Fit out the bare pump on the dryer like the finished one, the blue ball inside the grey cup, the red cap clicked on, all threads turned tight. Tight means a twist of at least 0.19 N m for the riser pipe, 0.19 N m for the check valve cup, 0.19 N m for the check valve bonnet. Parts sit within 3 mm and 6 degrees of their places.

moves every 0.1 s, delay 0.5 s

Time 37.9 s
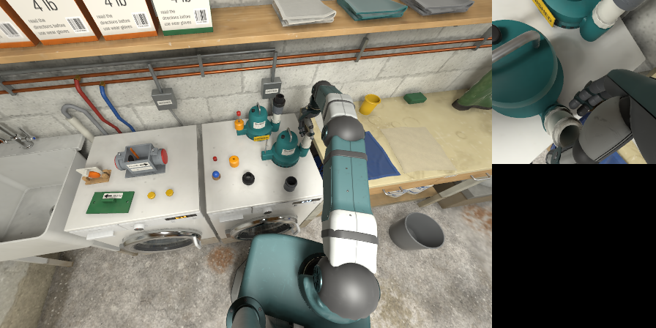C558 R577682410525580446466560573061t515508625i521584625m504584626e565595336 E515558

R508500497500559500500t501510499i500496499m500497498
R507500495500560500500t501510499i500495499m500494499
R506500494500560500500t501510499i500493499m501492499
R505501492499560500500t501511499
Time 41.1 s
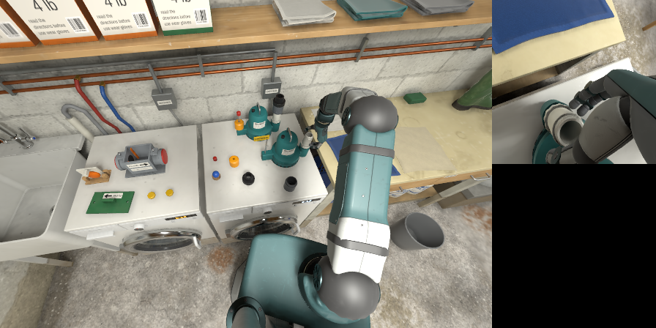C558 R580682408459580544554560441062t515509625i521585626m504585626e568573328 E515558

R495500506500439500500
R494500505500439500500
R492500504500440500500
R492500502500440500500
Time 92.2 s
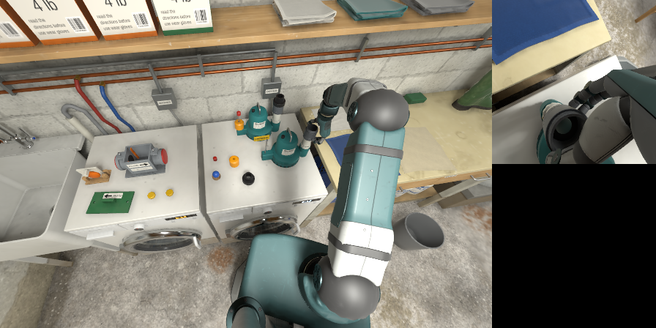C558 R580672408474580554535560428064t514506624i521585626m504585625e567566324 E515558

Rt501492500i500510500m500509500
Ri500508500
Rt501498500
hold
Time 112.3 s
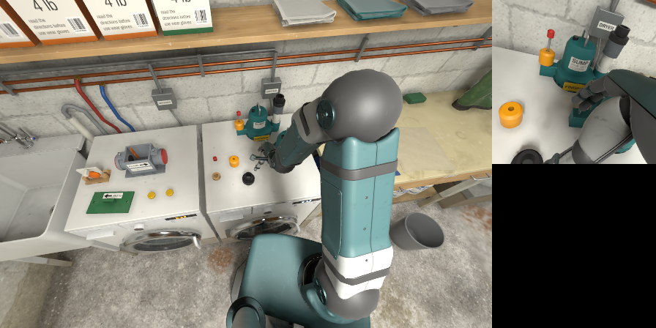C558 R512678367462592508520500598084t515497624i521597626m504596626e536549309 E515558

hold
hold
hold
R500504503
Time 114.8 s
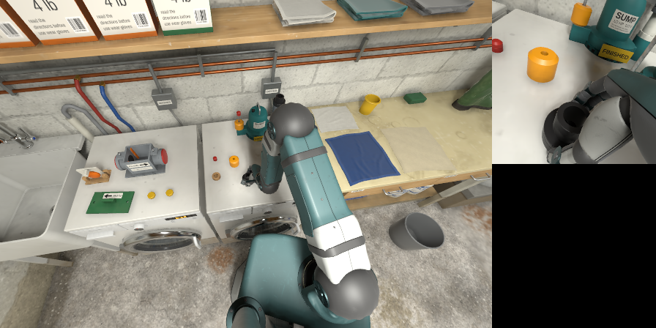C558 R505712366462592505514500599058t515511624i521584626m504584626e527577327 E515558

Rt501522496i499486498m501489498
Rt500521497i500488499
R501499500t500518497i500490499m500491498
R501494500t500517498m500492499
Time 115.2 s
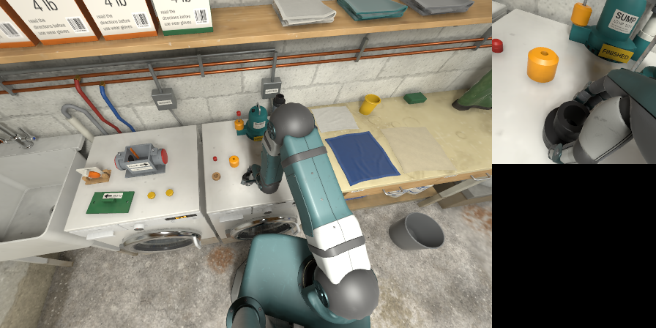C558 R505712366462592505514500599054t516513624i521581625m504583625e526577327 E515558

R503487499t500516498i499491499
R509475497500502500500t500516498
R517464494500504500500i500492499
R527457493500506500500t500515498
R535456493500508500500
R542457497500510500500
R545460502500511500500
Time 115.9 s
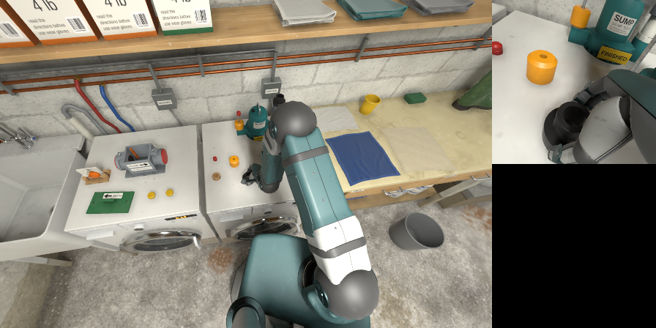C558 R505710366462592505515500599054t515512624i521581625m504583625e527575326 E515558

R547462508500512500500
R548463512500513500500
R549465518500513500500
R548467523500512500500
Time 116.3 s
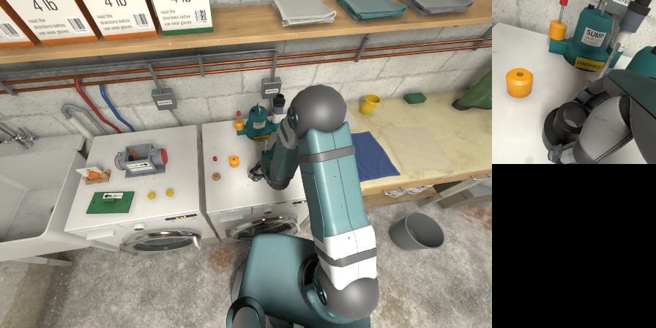C558 R518691363462592509524500597054t515512624i521581625m504583625e539555315 E515558

R547469528500511500500
R547471532500510500500
R545474535500509500500
R544477539500508500500
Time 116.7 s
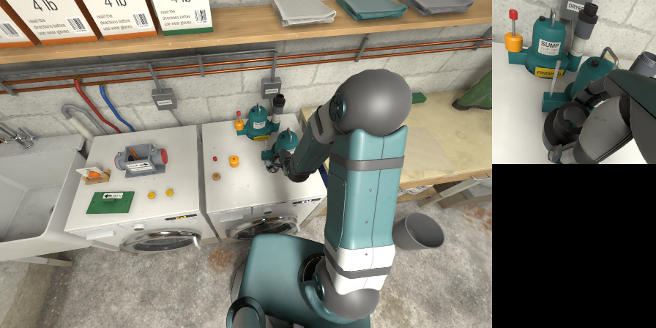C558 R534677366464592515539500592054t515512624i521581625m504583625e547545306 E515558

R542481542500507500500
R540486544500506500500
R535494543501505500500
R530501538501504500500
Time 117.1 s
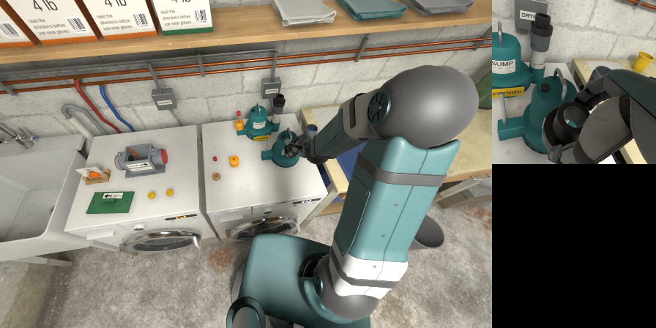C558 R553664378466592521553501585054t515512624i521581625m504583625e555540298 E515558

R521505528
R513506517
R506504507
R502502502501500500500
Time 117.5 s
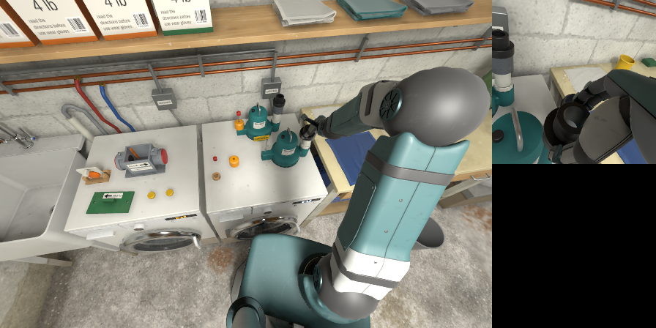C558 R570656395468592524562501578054t515512624i521581625m504583625e561542301 E515558

R501500500
hold
R500500499500500500500
R500502500
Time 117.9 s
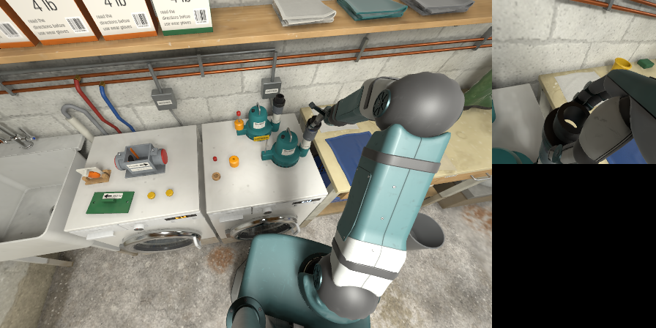C558 R579657408470592525565501576054t515512624i521581625m504583625e564548309 E515558

R500504500499500500500
R499507500499499500500
R499509500499499499500
R500509500
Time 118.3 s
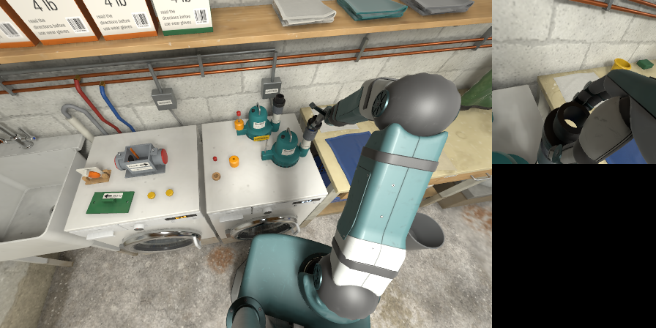C558 R580657409470592526565500576054t515512624i521581625m504583625e565549310 E515558

R500508500
R500506500
R500504500
hold
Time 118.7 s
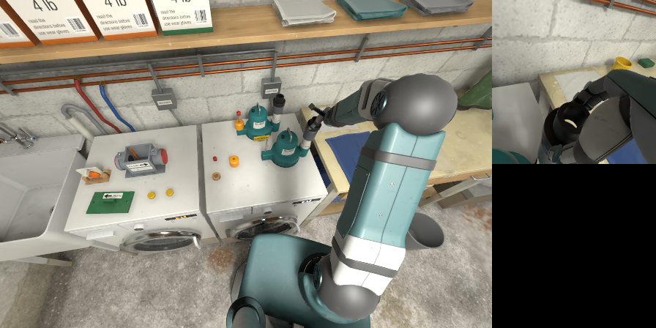C558 R579660409470592525565501576054t515512624i521581625m504583625e565550310 E515558

hold
R500503500499500500500t500508500i499496500m500496500
Rt500501500i500501500m500500501
Rt500498500i500502500m500502500
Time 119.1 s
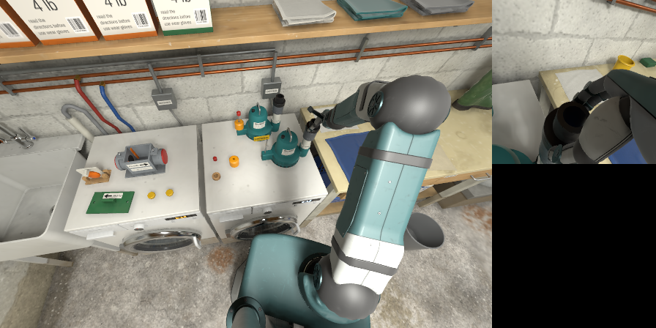C558 R579662409470592524565501576054t515512624i521581625m504582625e565552312 E515558

Rt500496500i500504500m500504500
Rt499491500i500509500m500509499
Rt499492500i500510500m500507500
Rt500495500i500506500m500504500
Rt500499500i500501500
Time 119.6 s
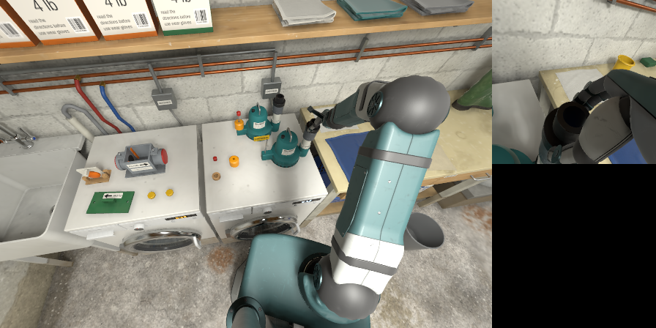C557 R579663409470592524565501576057t516511624i521581625m504583626e565552313 E515558

R500499500498499499500t500497500i500502500m500503500
R500498501495496498500t500498500
R500497504489490495500
R499497506481483492500
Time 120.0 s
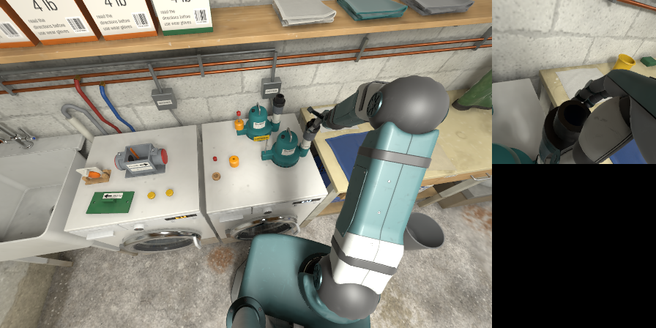C558 R579663409470592524564501576073t515503624i522591625m504591626e565552313 E515558

R498496508476476491500
R498496508472471492500
R497496508471468494500
R497497507472466496500
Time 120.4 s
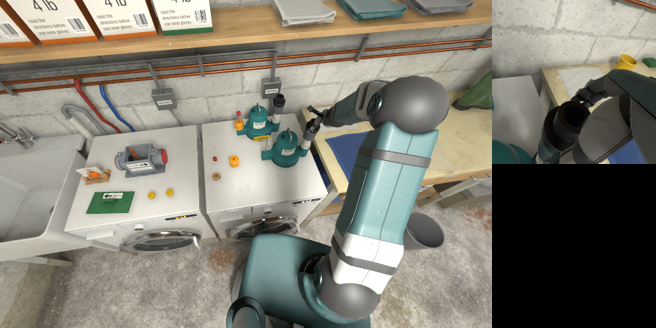C558 R579663409471594517561504579078t515500624i522593625m504594626e565552313 E515558

R496498505475462498500t500501500i500499500m500499500
R494498502480458499500
R493498499487452499500
R493498497494447500500
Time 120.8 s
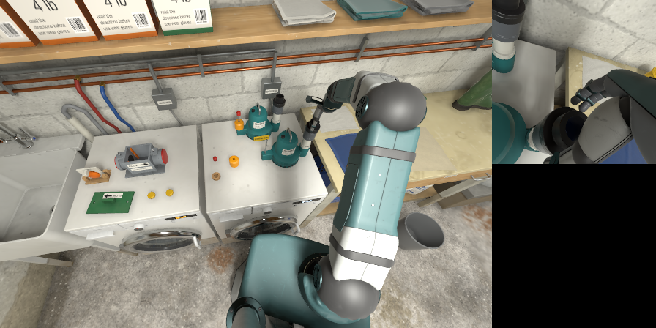C558 R579661411487594469527533590079t515500624i522593625m504594626e566563322 E515558

R493499494497444500500
R494500493499443500500
R495500492500443500500
R497499491500443500500
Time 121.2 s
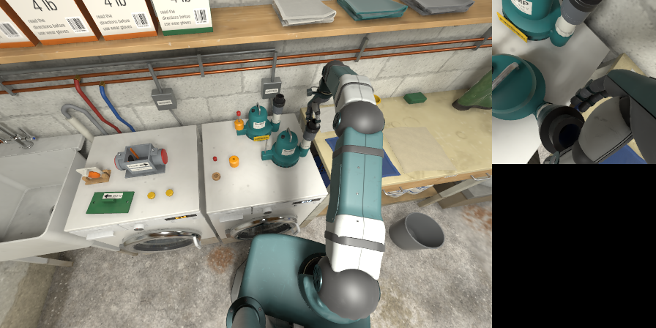C558 R578660410519581445475559577077t515501624i522593625m504593626e565582332 E515558

R500499490500444500500
R502500491500445500500
R503500492500446500500
R504500492499446500500
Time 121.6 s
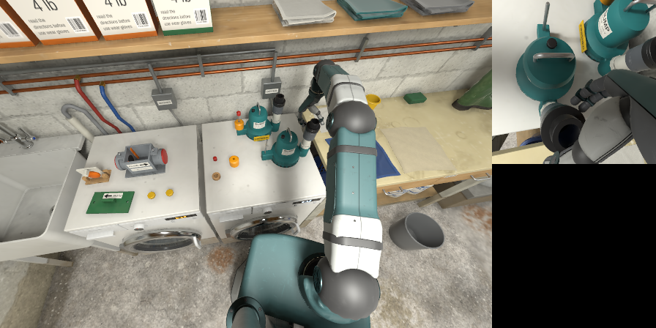C558 R577660409555580475427560533077t515501624i522593625m504593626e561577331 E515558

R505500493499449500500
R506500495500454500500
R505500497500463500500
R504500499500475500500
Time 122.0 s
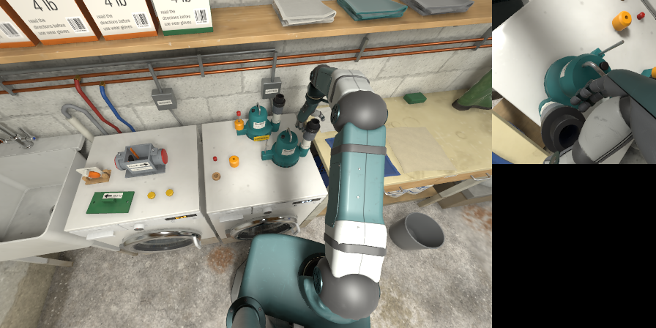C558 R577660407556580522426560471077t515501624i522593625m504593626e559567326 E515558

R501500500500490500500t500512500i500487500m500488500
R499500501500506500500
R497500501500521500500t500511500i500489500m500488500
R495500503500534500500t500501500i499498500m500500499
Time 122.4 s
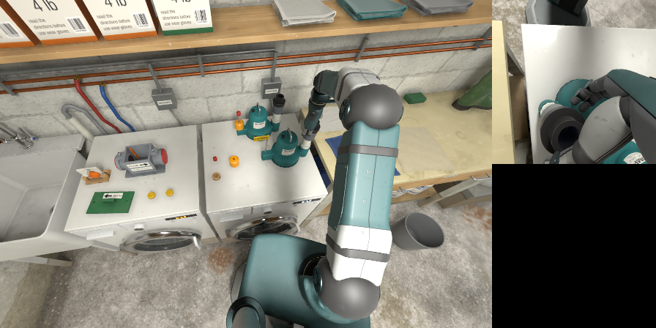C558 R578660406533580550456560434077t515501624i522593625m504593626e560563323 E515558

R494500505500544500500t501507500i499495500m500499499
R495500507500551500500t502514500i499492500m500497499
R496501509500555500500t502515499i499491499m500496499
R498501510500557500500t502515499i499489499m500494499
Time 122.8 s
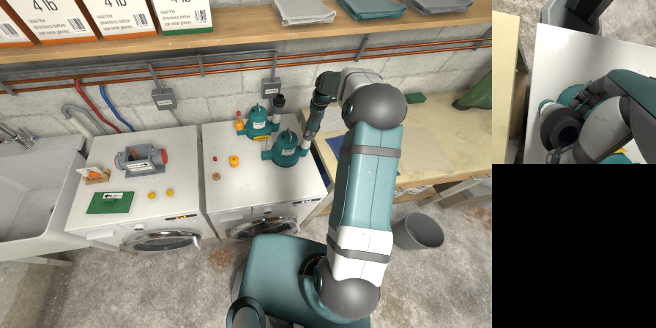C558 R578660406530580552460560431062t515508625i522584625m504585626e561562322 E515558

R500501510500557500500i499488499
R502502509501557500500
R504502509501557500500
R506501508500557500500
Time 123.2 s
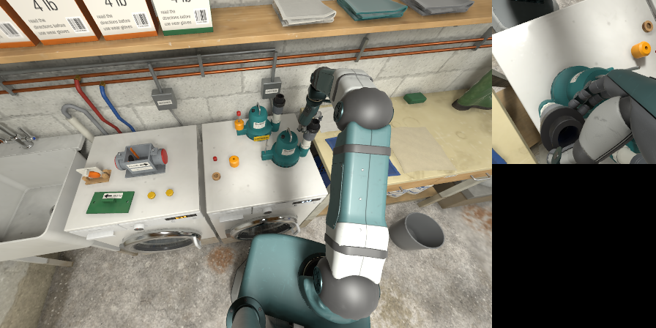C558 R577660408558580517424560477060t515510625i522584625m504585625e560569327 E515558

R508501507500557500500
R509502505500557500500t501512499i499490499m501496500
R510502503501557500500t500510499i499491499m501497500
R511501501500557500500t501509499i499492499
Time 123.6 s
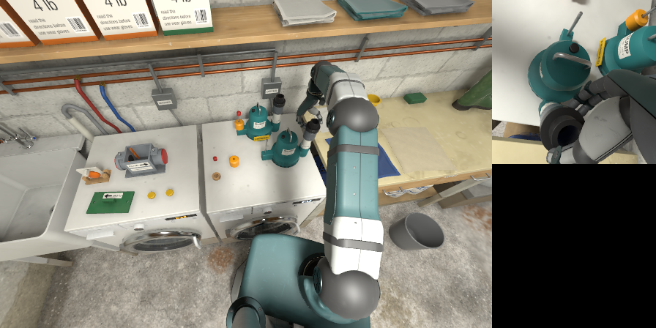C558 R577660410552580469431560540059t515510625i521584625m504584625e561579332 E515558

R511501499500557500500t501508500i499494500m500498500
R511501497500557500500t501507500
R510501495500557500500
R509501493500557500500
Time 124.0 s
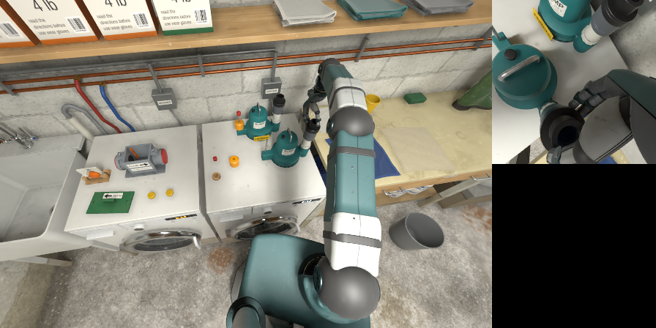C558 R578660411519580442475560576059t515509625i521584625m504584625e564585334 E515558

R507501492500557500500t500506500i500495500
R505501491500557500500m500499500
R504501490500557500500
R502501489499557500500t500507500
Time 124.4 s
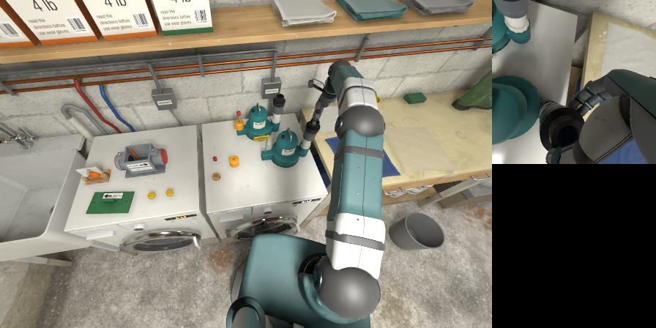C558 R580660411470580448539560570060t516509624i521584625m504584625e568583332 E515558

R499501489499557500500
R497501490500556500500
R496501491500557500500
R494501493499557500500
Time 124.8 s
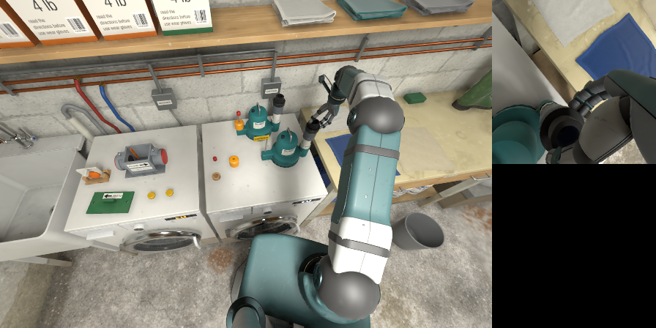C558 R581661410441580487578560518061t516508624i522584625m504584625e570573327 E515558

R493501495499554500500
R493501496500548500500
R494501498500539500500t500504500i499498500
R495501499499529500500t501500500i500501500m500499500
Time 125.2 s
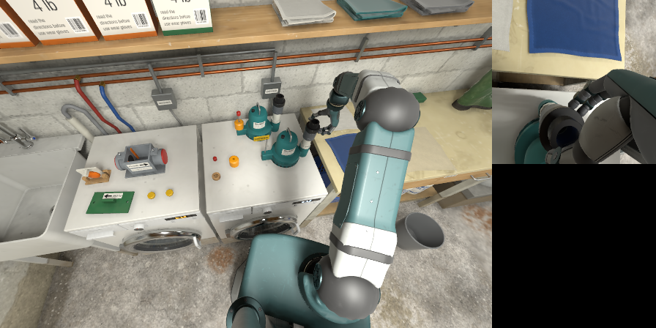C558 R581661408450580534566560456061t516508625i522583625m504584625e568564322 E515558

R497501500499518500500t501498500i500502500m500502500
Rt501496500i500505500m500505500
R500500501500502500500t501493500i500509500m500510500
Rt500493500m500508500
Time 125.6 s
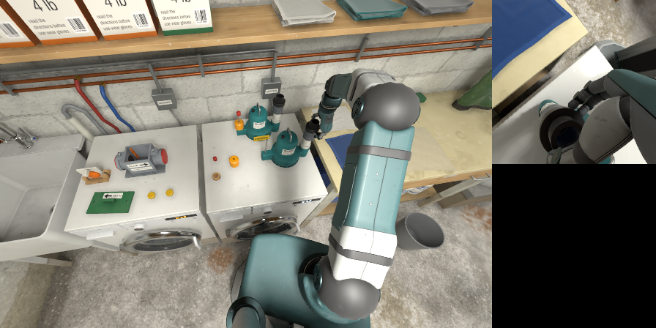C558 R580661406486580559518561423061t515508624i522583625m504584625e565560320 E515558

Rt500497500
R501499500500495500500i499501500m500501500
R502499500500488500500t500502500
R504500501500478500500
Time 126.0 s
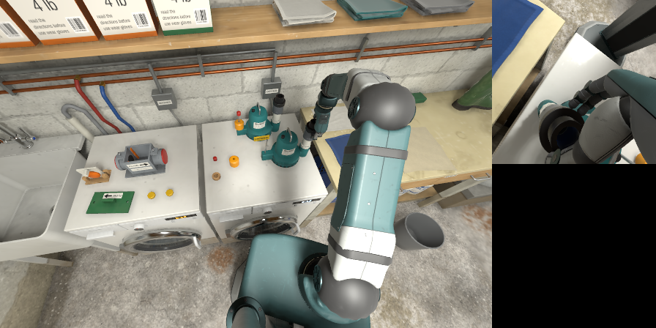C558 R580661406499580560501560420067t515504624i522586625m504587625e563560320 E515558

R506500502500467500500
R507500503500456500500
R507500505501449500500
R506500507501445500500
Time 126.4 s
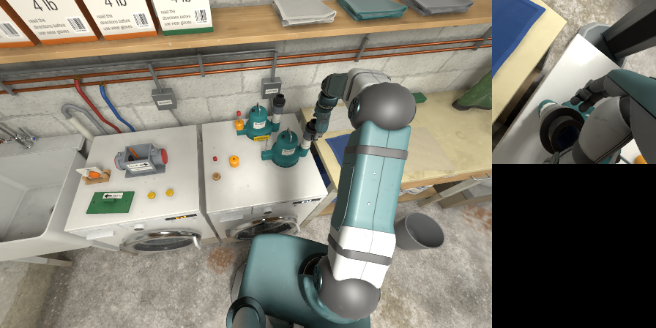C558 R580661406495580560507560420078t515500624i521593625m504593625e564560320 E515558

R505500508500444500500
R503500508500443500500
R501500509500443500500
R499500509500443500500
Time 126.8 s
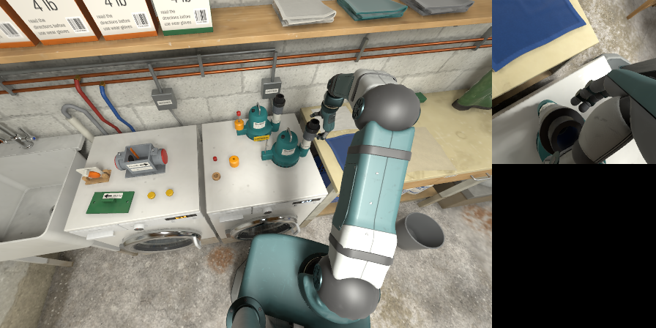C558 R581661407462580547550560438077t515501624i521592625m504593625e567562321 E515558

R498500509500443500500
R496500508501443500500
R494500507501443500500
R492500505500444500500
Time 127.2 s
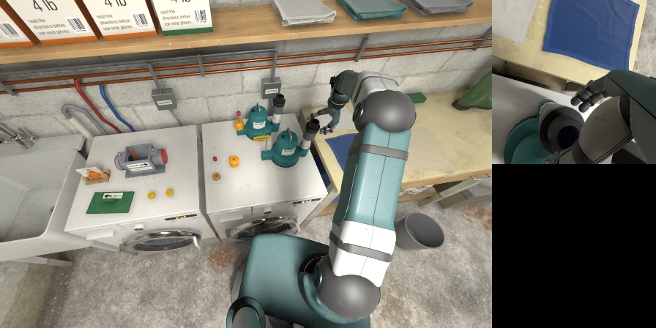C558 R582661409441580510579560486077t515501624i521592625m504593625e569566323 E515558

R491500504500444500500
R491500502500443500500
R491500500500443500500
R491500498500443500500
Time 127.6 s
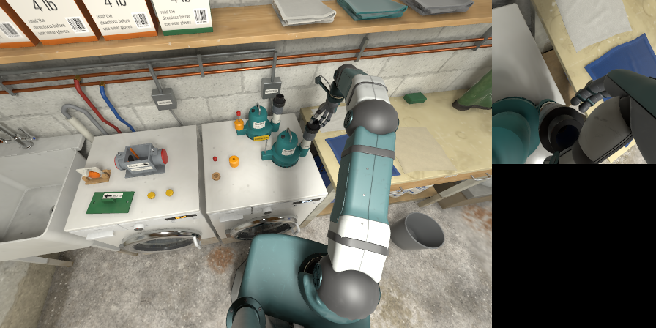C558 R581661411457580458558560555077t515501624i521592625m504593625e570579330 E515558

R492500496500443500500
R493500495500444500500
R494499494500444500500
R495500492500444500500
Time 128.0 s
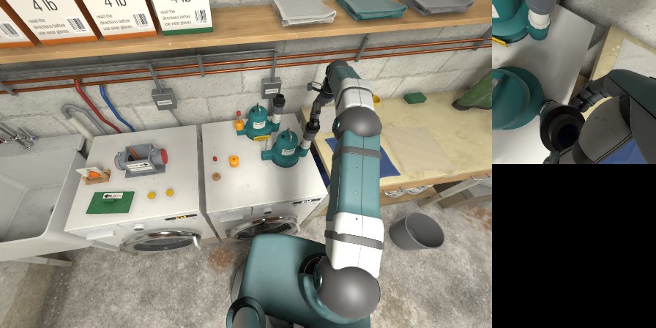C558 R579661411495580440507560579077t515501624i521592625m504593625e568585333 E515558

R496499491500443500500
R498499491500443500500
R501500491499443500500
R503500491499443500500
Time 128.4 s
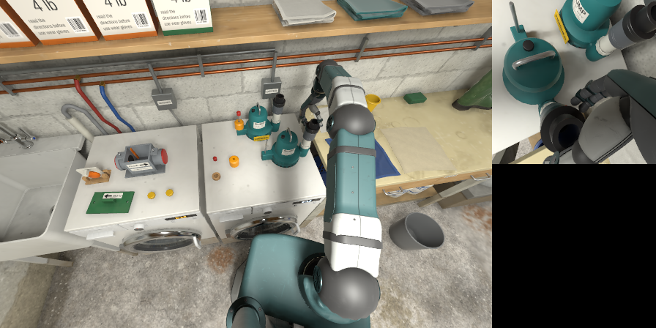C558 R577661410545580460441560554077t515501624i521592625m504593625e562581332 E515558

R504500492500443500500
R505499493500446500500
R506499494500452500500
R506500496500461500500
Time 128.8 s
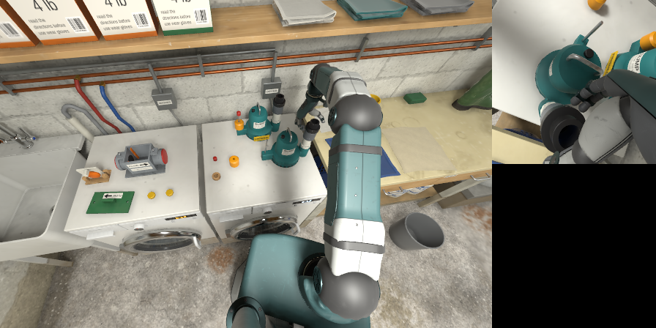C558 R577661408560580500420560501077t515501624i521592625m504593625e560573329 E515558

R504500498500471500500
Rt500512500i500488500m500488500
R499500501500504500500
R497500502500521500500t500511500i500489500m500488500
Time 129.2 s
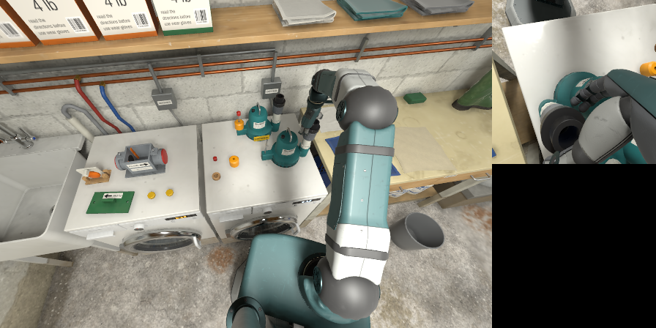C558 R578661407542580543444560443077t515501624i521592625m504593625e560564324 E515558

R495501503500534500500t500501500i500501500m500501500
R495501505500543500500t501507500i500497500m500499500
R495500507500551500500t501514499i500493499m500498499
R496501509500556500500t501515499m500496499
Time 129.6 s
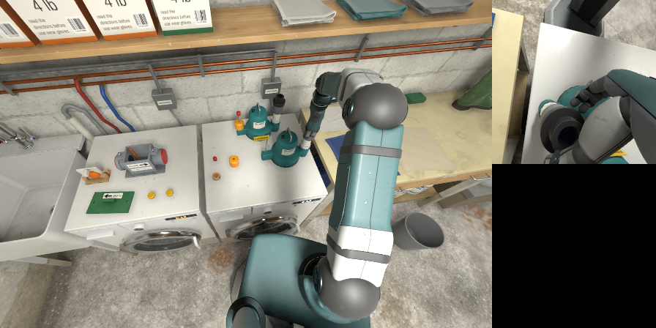C558 R579661406528580554463560429062t515508625i521585626m504585625e561562322 E515558

R497501509500556500500t501516499i499489499m500492499
R499501509500556500500t501516498m500491499
R502501510500557500500
R504501510500557500500t502516499
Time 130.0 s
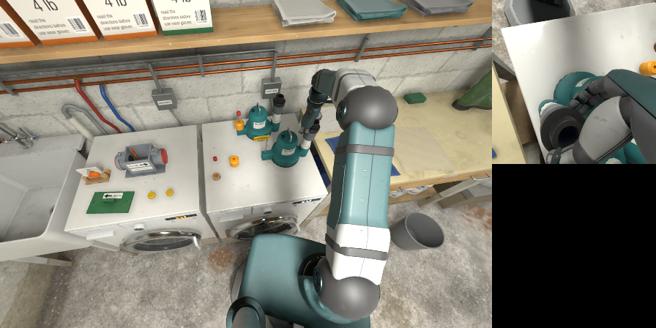C558 R578661407550580534434560455062t515508625i521584626m504585625e560564324 E515558

R506501508501557500500t501510500i500493500m500495500
R508501507501557500500t500506500i500496500m500497500
R509501505500557500500
R510502503500557500500
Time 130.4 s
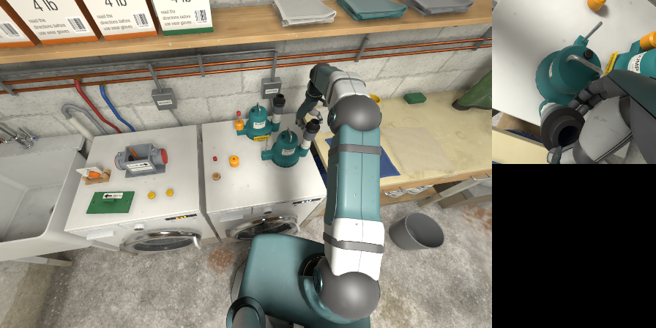C558 R577661409557580480424560525059t515510624i521583625m504584625e561577331 E515558

R511501501500557500500
R511501499500557500500
R511501497500557500500
R510501495500557500500
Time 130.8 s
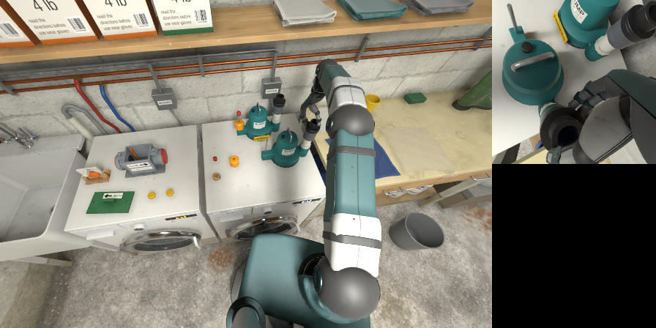C558 R578661411525580445467560573060t515509624i521584625m504585625e564585334 E515558

R509501493500558500500
R508501491500557500500
R506501490500557500500
R504501490500557500500
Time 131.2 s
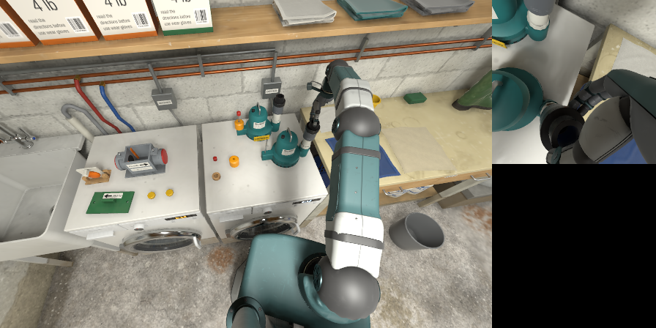C558 R579661411482580442524560576060t516509624i521584625m504584625e568585333 E515558

R502501489499557500500
R500501489499557500500
R497501490500557500500
R495501491500557500500
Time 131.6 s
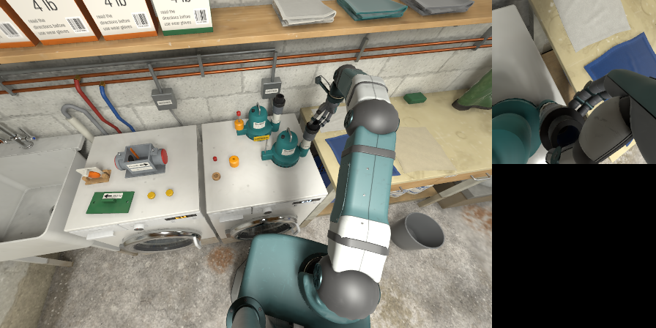C558 R581661410443580481576560526060t516508624i522583625m504584625e570573327 E515558

R494500492499556500500
R493501494499553500500
R493501496500548500500
R494500498500539500500t500505500i499498500m500499500
